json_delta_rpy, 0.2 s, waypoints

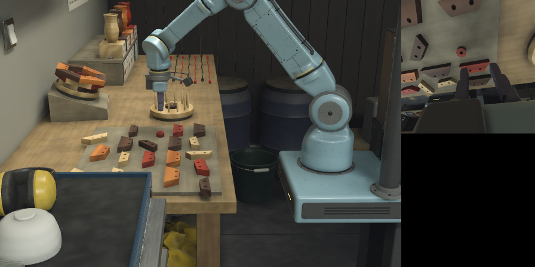R 553 -186 107, 0 0 -100, 2 -100 0, 36. Camera 429 1436 603, 0 -94 -34, -100 0 0

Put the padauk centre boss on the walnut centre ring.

{"arm": {"position": {"x": 2.1, "y": 27.2, "z": -24.9}, "rotation": {"roll": 0.2, "pitch": 0.1, "yaw": 0.1}}}
